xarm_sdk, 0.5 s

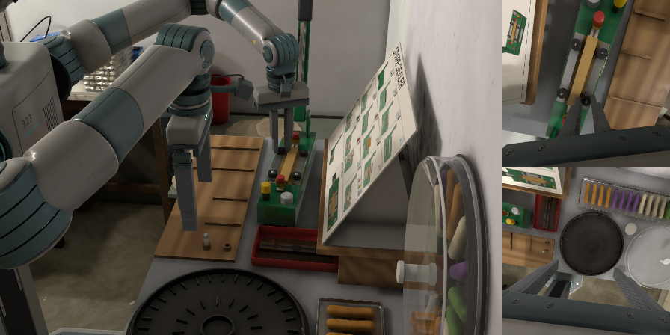R 496 -232 292, 0 0 -100, 0 -100 0, 128. L 600 298 86, 0 0 -100, -94 -33 0, 21. Base. Camera 689 -1047 870, -10 84 -53, 99 10 -3
right.set_servo_cartesian([495.8, -232.0, 291.8, 179.9, 0.1, 0.0])
right.set_gripper_position(850)
left.set_servo_cartesian([600.2, 297.8, 85.5, 179.9, 0.1, -70.5])
left.set_gripper_position(136)
base.move(0.0, 0.0, 0.0)

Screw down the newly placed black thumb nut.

right.set_servo_cartesian([495.7, -231.9, 291.8, 179.9, 0.1, 0.0])
left.set_servo_cartesian([600.5, 298.0, 85.5, 179.8, 0.1, -135.2])
left.set_gripper_position(85)
